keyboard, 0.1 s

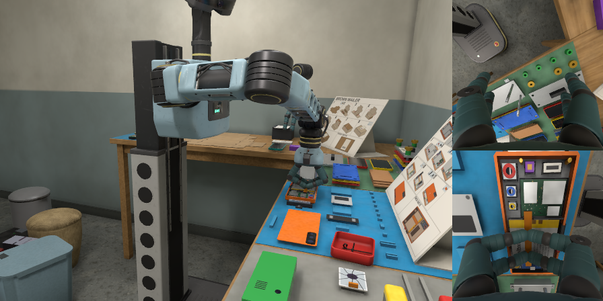R 247 307 877, 0 100 0, -94 0 33, 0, tips 19 -6 108, 19 6 108, -19 6 108, -19 -6 108. L 306 167 1278, 0 100 0, 76 0 65, 112, tips 19 66 131, 19 -66 131, -19 -66 131, -19 66 131. Base. Camera 321, 0 21 98, 100 -1 0

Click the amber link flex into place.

R> f2
